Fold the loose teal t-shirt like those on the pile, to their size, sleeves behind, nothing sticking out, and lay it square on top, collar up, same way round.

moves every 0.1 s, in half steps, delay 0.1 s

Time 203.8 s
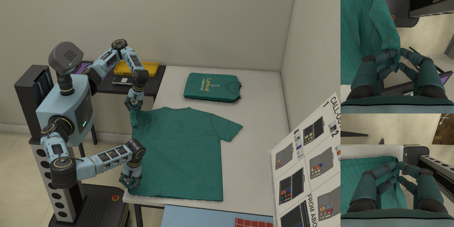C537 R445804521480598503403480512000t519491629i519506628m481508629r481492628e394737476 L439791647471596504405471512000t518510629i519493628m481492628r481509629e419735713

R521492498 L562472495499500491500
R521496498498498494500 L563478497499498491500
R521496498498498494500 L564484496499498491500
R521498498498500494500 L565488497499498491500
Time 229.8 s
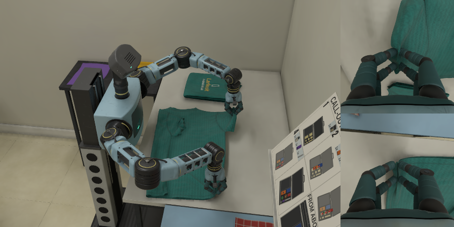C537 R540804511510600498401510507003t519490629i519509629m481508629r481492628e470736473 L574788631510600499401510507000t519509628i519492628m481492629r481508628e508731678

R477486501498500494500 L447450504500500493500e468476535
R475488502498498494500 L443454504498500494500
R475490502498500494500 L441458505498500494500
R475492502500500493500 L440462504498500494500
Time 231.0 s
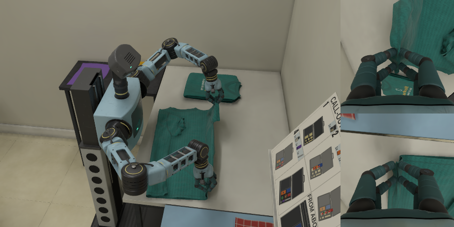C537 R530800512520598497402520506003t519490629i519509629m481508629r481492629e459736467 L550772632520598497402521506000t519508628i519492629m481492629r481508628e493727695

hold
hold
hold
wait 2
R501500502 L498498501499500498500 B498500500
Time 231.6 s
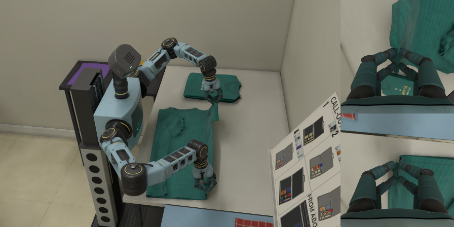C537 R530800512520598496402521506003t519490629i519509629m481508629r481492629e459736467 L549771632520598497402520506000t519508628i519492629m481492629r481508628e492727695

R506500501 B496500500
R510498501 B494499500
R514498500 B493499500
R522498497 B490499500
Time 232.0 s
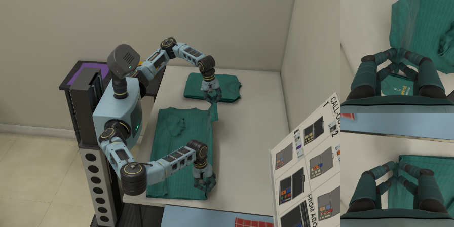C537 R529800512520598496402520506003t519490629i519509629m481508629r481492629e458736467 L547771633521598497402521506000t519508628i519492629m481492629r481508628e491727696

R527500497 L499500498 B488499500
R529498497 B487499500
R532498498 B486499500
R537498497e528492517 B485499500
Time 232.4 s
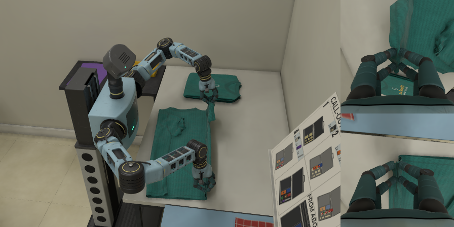C537 R529800512520598496402520506003t519490629i519509629m481508629r481492629e457736469 L542771633521598497402521506000t519508628i519492629m481492629r481508628e486727696

R539500498e528492517 B484499500
R539498498501500497500e529492519 B483499500
R541498497 B483499500
R539498498 B483498500
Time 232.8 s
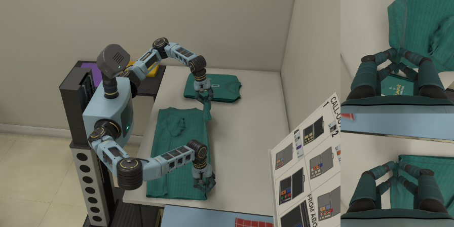C537 R529801512520598496402520506003t519490629i519509629m481508629r481492629e455735472 L537771633521598497402521506000t519508628i519492629m481492629r481508628e480727696

R539498498 B484498500
R538500496 B485499500
R536500496 B486499500
R532500498 B487499500
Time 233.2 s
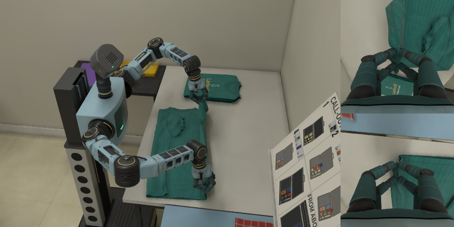C537 R529800512521598497402521506003t519490629i519509629m481508629r481492629e452735475 L529771634521598497402521506000t519508628i519492629m481492629r481508628e473727697

R528498498 B488499500
R523498499 B490499500
R519498499 B493499500
R513498498 B495500500
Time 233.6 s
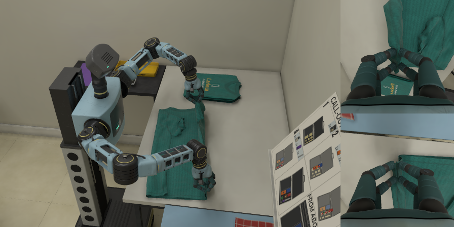C537 R529800512521598497402521506003t519490629i519509629m481508629r481492629e451735478 L524771634521598497402521506000t519508628i519492629m481492629r481508628e468727697

R509500499
hold
hold
hold
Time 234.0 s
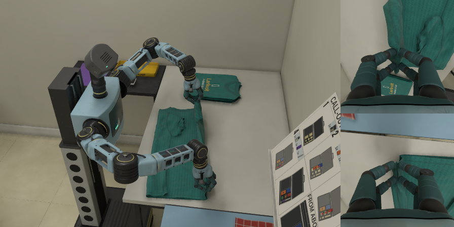C537 R530800512521598497402521506003t519490629i519509629m481508629r481492629e451735479 L524771634521598497402521506000t519508628i519492629m481492629r481508628e467727697

hold
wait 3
R496500501 L491500501
R491500501 L482502502501500502500
R487500502 L471504503
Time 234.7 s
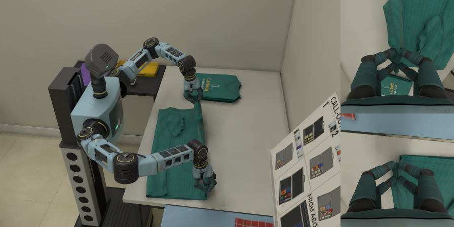C537 R530801512521598497402521506003t519490629i519509629m481508629r481492629e450735479 L524771634521598497402521506000t519508628i519492629m481492629r481508628e467727697

R482498502 L459508503501500504500
R479500502 L449512503501500504500
R475500502501500497500 L440518504500500507500
R472502502 L436522504501500509500
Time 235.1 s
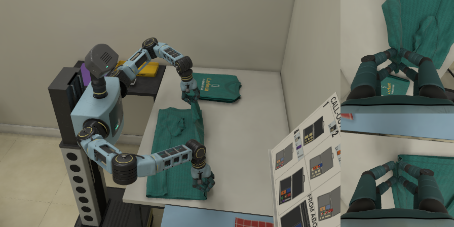C537 R528801512521598497403521506003t519490629i519509629m481508629r481492629e449735478 L518773635519598497402519507000t519508628i519492629m481492629r481508628e465728699

R471502503 L436526504501500509500
R472504502 L438532505501500509500
R472504502499500498500 L440536504501500509500
R472508502 L443542504501500509500
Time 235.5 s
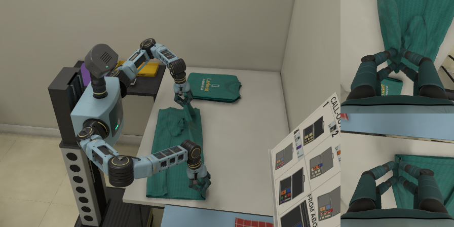C537 R523801513522597497403523507003t519490629i519509629m481508629r481492629e446736476 L508777635515599498401515507000t519508628i519492629m481492629r481508628e462730702

R473510503 L443546504501500509500
R475512502 L447550504501500509500
R477514501501500497500 L452552503501500509500
R477516501 L456554503501500509500e491512508
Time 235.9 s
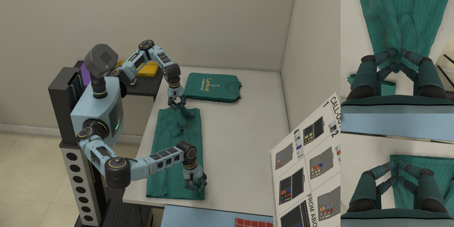C537 R520802513523597496403523506003t519490629i519509629m481508629r481492629e443736474 L500783636511599498401511507000t519508628i519492629m481492629r481508628e459734705

R478518500 L459558503
R479518502 L463560503502500506500
R481520501 L468562502502500506500
R485522503499500498500 L475564502501500509500
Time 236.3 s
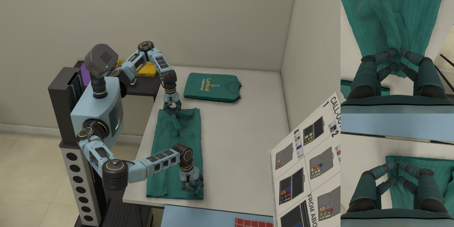C537 R516806513524597496403524506003t519490629i519509628m481508629r481492629e441737472 L493793636507600499400507507000t519508628i519492629m481492629r481508628e457737707

R487524502 L479564502501500509500
R491522501 L484560501500500507500
R493518500 L488552501501500504500
R494514499501500497500 L493540500501500504500
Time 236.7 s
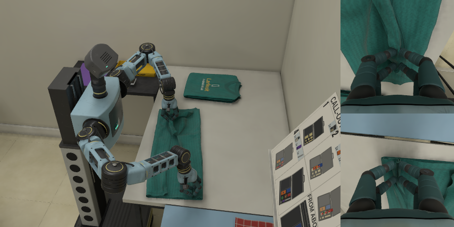C537 R514809513525597496403525506003t519490629i519509628m481508629r481492629e440739472 L489804637502600500400502507000t519508628i519492629m481492629r481508628e458739707

R496510501 L496530501
L497518499
hold
hold
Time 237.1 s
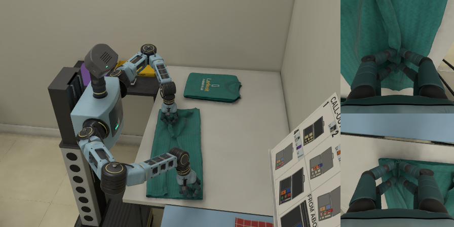C537 R514811513526597496404526506003t519490629i519509628m481508629r481492629e440739471 L489809637500600500400500507000t519508628i519492629m481492629r481508629e460741706

L498500501
hold
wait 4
R500498500 L502490499
R500494500 L504480499
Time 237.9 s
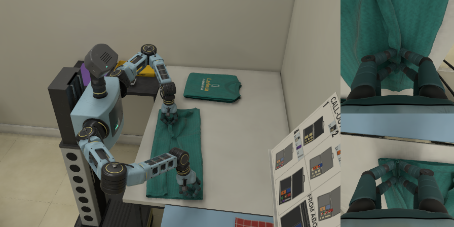C537 R514811514526597496404526506003t519490629i519509628m481508629r481492629e440739471 L488810637500600500400500507000t519508628i519492629m481492629r481508629e459741706

R502490499 L512468499501500497500
R502486499 L516458499499500496500
R504482499 L523448499499500496500
R507480500 L528440498498500494500
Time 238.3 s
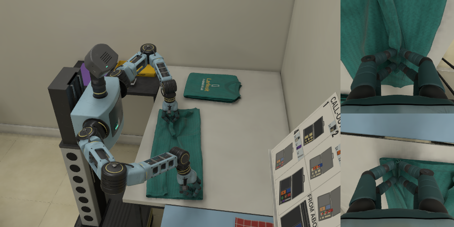C537 R514810513526597496404526506003t519490629i519509628m481508629r481492629e440739471 L491805636502600500400502506000t519508628i519492629m481492629r481508629e459740706

R512478499 L539432498500500493500e506472494
R513476498 L549428498499500491500e510466486
R518476498 L561426498499500491500e515466483
R521476498 L570426497499500491500
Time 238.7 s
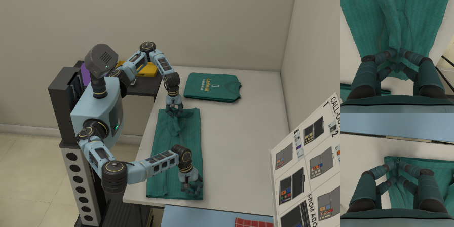C537 R516807513526597496404526506003t519490629i519509628m481508629r481492629e441738472 L497794636505600499400505506000t519508628i519492629m481492629r481508628e460736705

R525480498 L576432495499500491500
R526482499 L582440493499500491500
R527486497e519490514 L586452496499500491500
R528490498 L589460494498500489500
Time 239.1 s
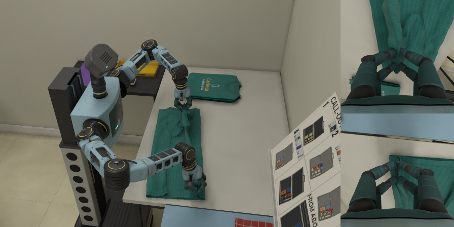C537 R520804513526597496404526506003t519490629i519509628m481508629r481492629e443737473 L510784635509600499401510506000t519508628i519492629m481492629r481508628e463732702

R529490497 L594466493498500489500
R531492499 L598472492499500488500
R531492499 L601478493499500488500
R531496499 L601486493499500488500e538488456
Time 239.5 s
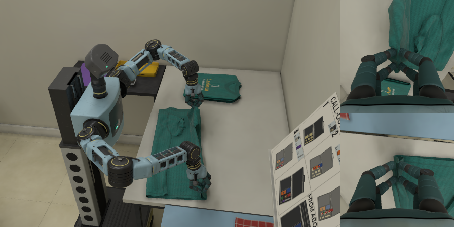C537 R525802513525597496404526506003t519490629i519509628m481508629r481492629e446736476 L526778634514599498401514506000t519508628i519492629m481492629r481508628e469729696

R529498497 L601496493499500488500e538490453
R529500497 L601504493499500488500
R529502497 L600514496499500488500
R529504497 L600522496499500488500
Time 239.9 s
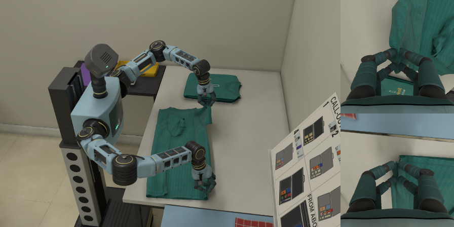C537 R531802512525597496404526506003t519490629i519509628m481508629r481492629e449736478 L542778633519598497402519506000t519508628i519492629m481492629r481508628e475727689

R529506500 L598528495498500489500
R528506498 L595534495498500489500
R528508498 L590544495499500488500
R527510497 L584552497499500488500
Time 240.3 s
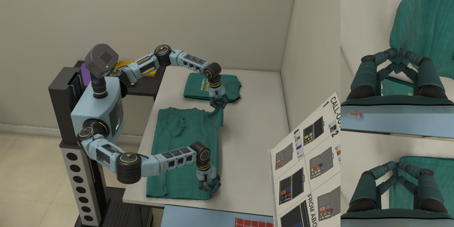C537 R536803512525597496404526506003t519490629i519509628m481508629r481492629e453737481 L558782632523597496403523506000t519508628i519492629m481492629r481508628e482729680

R525514498 L579562496499500488500
R522516497 L573568497499500488500
R521516498 L563570497499500488500
R516516499 L551566497499500488500
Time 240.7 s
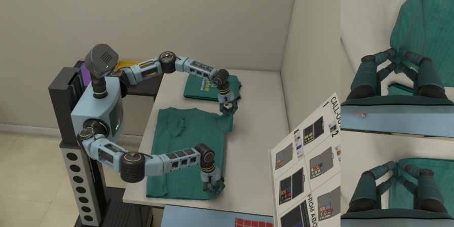C537 R540806512525597496404526506003t519490629i519509628m481508629r481492629e456738484 L571792631528596496404528506000t519508628i519492629m481492629r481508628e487735671

R512516499 L539560498
R510512501 L529552500499500491500
R507510500 L520544501
R504508499 L514534500
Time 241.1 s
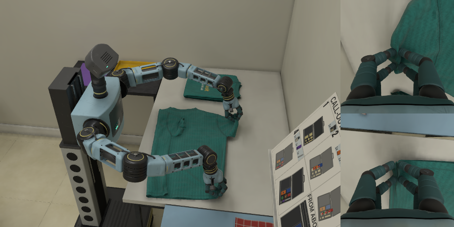C537 R542808511526597496404526506003t519490629i519509628m481508629r481492629e458740485 L578801631532595495406532506000t519508628i519492629m481492629r481508628e490741665

L507520500
R500502500
hold
R498498501
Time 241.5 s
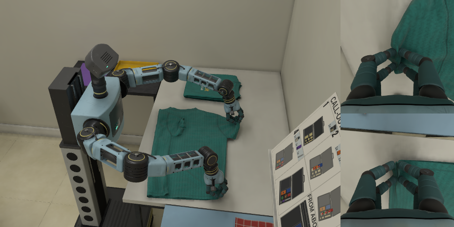C537 R543809511526597496404526506003t519490629i519509628m481508629r481492629e458741486 L580805631533594495406533506000t519508628i519492629m481492629r481508628e491744663

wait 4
R496496501 L494492502
R496494501 L491486501
R494492502 L484476501
R492490503 L479468502499500503500
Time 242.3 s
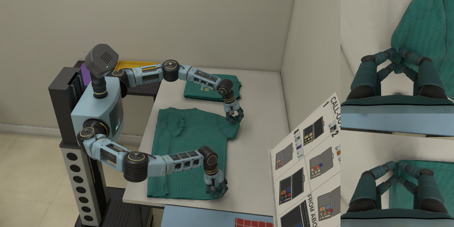C537 R543809511526597496404526506003t519490629i519509628m481508629r481492629e458740486 L580803631533594495406534506000t519508628i519492629m481492629r481508628e491743664

R489488502 L473462503501500504500
R488488501499498503500 L466456503
R486488500 L457454504502500506500e488466525
R481486501 L449450503502500506500
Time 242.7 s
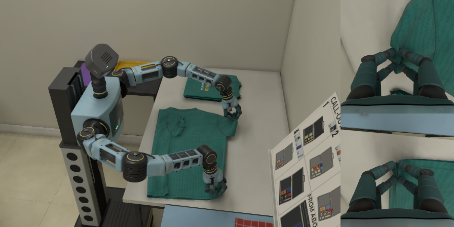C537 R542807512525597496403525506003t519490629i519509628m481508629r481492629e458740485 L576798631532595496405532506000t519508628i519492629m481492629r481508628e490740667

R479486502 L438450505501500509500
R477486501 L431450505501500509500
R475490502 L425454507501500509500
R474490501501502502500 L422458509501500509500
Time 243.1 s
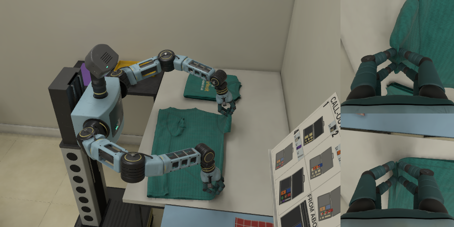C537 R539805512525597496403525505003t519490629i519509628m481508629r481492629e456739484 L566790632528596496404528506000t519508628i519492629m481492629r481508628e486734674

R474492501 L419464508501500509500
R472492502 L416470508501500509500
R472494502 L415474506501500509500
R472496502e489492491 L413476507501500509500
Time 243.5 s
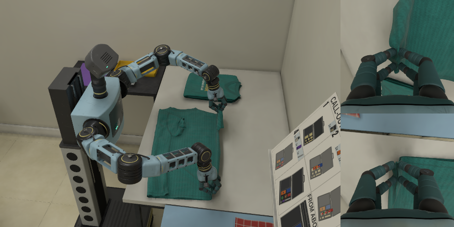C537 R535804512524597497403524506003t519490629i519509629m481508629r481492629e453738481 L554784633524597497403525506000t519508628i519492629m481492629r481508628e481730682

R472496502499498503500 L413482507501500509500
R473498503 L413486507499500510500
R473498503 L413494507501500512500
R472500502 L412500505501500512500
